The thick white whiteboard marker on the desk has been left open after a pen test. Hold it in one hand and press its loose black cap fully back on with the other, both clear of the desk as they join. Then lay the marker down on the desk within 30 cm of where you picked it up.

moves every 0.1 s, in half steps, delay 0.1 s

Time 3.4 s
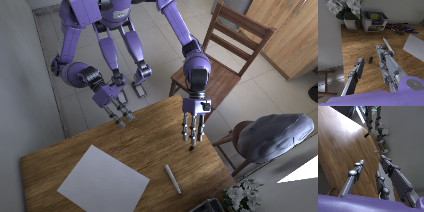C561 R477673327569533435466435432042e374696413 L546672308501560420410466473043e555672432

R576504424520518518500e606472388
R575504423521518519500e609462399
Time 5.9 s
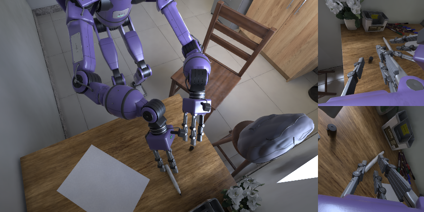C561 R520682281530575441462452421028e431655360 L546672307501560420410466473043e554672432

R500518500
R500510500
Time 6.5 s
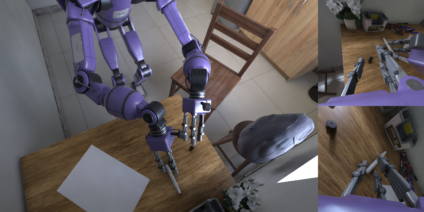C561 R520685281531574440462452421028e431656360 L546672308501560420410466473043e554672432

hold
hold
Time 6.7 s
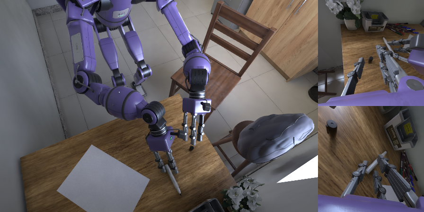C561 R520685282531574440462452421028e430656360 L546672308501560420410466473043e554672432

hold
R502504501502500501497
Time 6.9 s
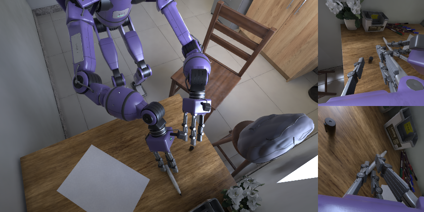C561 R520685281531574440462452421013e430656360 L546672308501560420410466473043e554672432

hold
hold
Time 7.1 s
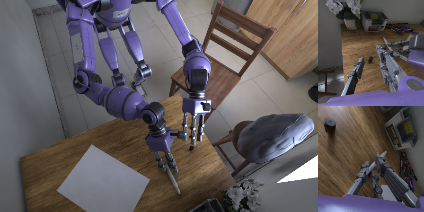C561 R520685281530574440462451421013e431656360 L546672308501560420410466473043e554672432

R495500513
R487498527
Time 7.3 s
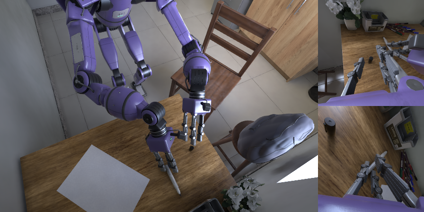C561 R520685281530574440463451421012e431656360 L546672308501560420410466473043e554672432

R475498543
R466498559
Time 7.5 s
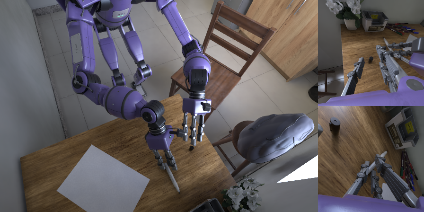C561 R519685284530575440463452421012e428657361 L546672307501560420410466473043e554672432

R461500568
R460500569
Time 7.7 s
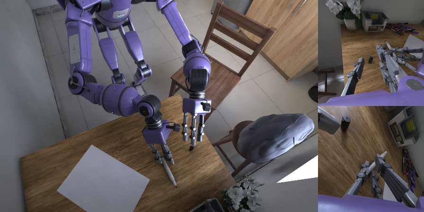C561 R515685290530574440463452421012e422660361 L546672307501560420410466473043e554672432

R465500561
R472500548
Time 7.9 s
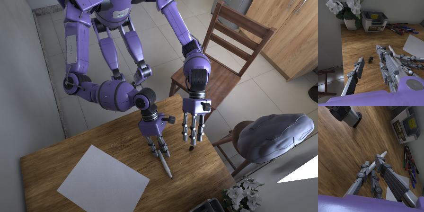C561 R511685298530574440462452421012e416663362 L546672308501560420410466473043e554672432

R481500533
R488502521
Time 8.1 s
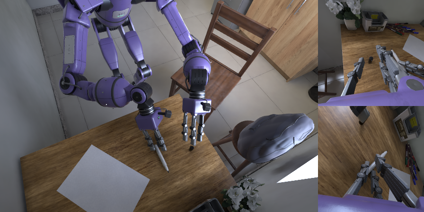C561 R508685304530574440462452421012e412664363 L546672308501560420410466473043e554672432

R495500509
hold
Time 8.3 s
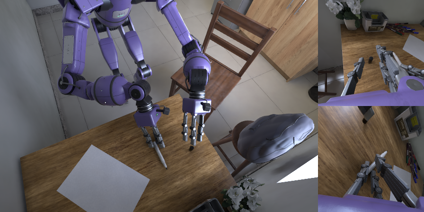C561 R507685306530574440462452421012e410665364 L546672308501560420410466473043e554672432

R500500500
hold
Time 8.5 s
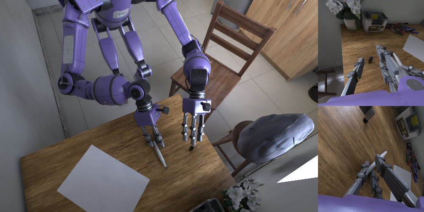C561 R507685306530575441463452421012e410665364 L546672308501560420410466473043e554672432

R500498500500500500516
R500494500
R500492500
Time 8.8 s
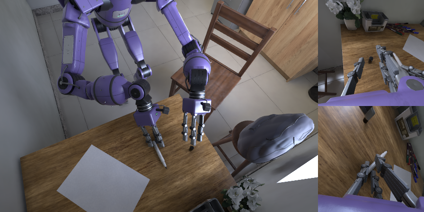C561 R507685306530575441463452421012e410665364 L546672308501560420410466473043e554672432

R500494500
R500496500
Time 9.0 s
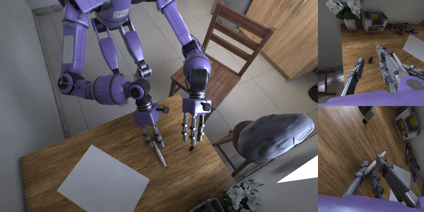C561 R507684306530575441463452421026e410664364 L546672308501560420410466473043e554672432

R498488499504504500500
R498478499509510501500
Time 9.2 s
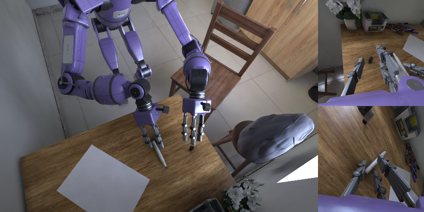C561 R507684306530575441463452421028e410664364 L546672308501560420410466473043e554672432

R500470500516516500500
R500470500522522501500
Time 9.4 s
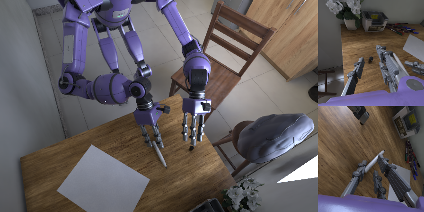C561 R506681306527577443458456421028e412663363 L546672308501560420410466473043e554672432

R500478500522526501503e536462482
R500494500521528500500e527456481
